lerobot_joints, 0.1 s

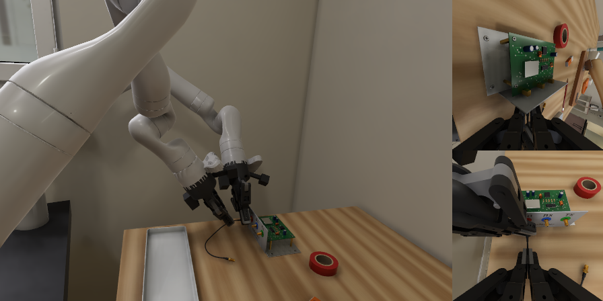R joints 17 42 -40 107 83 55 60, 548 -74 52, 57 -13 -81, -21 -98 0, 1. L joints 9 58 -19 66 -36 56 12, 603 -76 49, -13 -70 -71, -13 -69 71, 7. Camera 237 -654 425, 44 85 -28, 89 -45 5
{"right_j1.pos": 17.3, "right_j2.pos": 41.6, "right_j3.pos": -39.5, "right_j4.pos": 107.1, "right_j5.pos": 82.8, "right_j6.pos": 54.7, "right_j7.pos": 60.0, "right_grip.pos": 1, "left_j1.pos": 9.5, "left_j2.pos": 58.2, "left_j3.pos": -18.7, "left_j4.pos": 66.0, "left_j5.pos": -35.6, "left_j6.pos": 55.8, "left_j7.pos": 12.3, "left_grip.pos": 8}

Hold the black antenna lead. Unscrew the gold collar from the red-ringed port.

{"right_j1.pos": 17.3, "right_j2.pos": 41.6, "right_j3.pos": -39.5, "right_j4.pos": 107.0, "right_j5.pos": 82.8, "right_j6.pos": 54.7, "right_j7.pos": 60.0, "right_grip.pos": 1, "left_j1.pos": 4.2, "left_j2.pos": 61.6, "left_j3.pos": -23.8, "left_j4.pos": 67.3, "left_j5.pos": -39.9, "left_j6.pos": 55.8, "left_j7.pos": 19.4, "left_grip.pos": 26}
